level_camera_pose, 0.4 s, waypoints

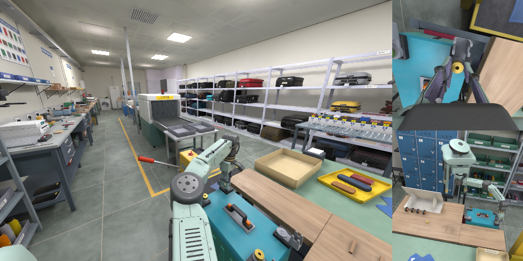R 168 485 611, 0 100 0, 71 0 70, 25. Base. Head 37 17. Camera 535, 0 29 96, 100 0 0
R542621403500600500571500570025 B500500500 E500500

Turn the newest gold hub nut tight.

R542621402500600500588500547040
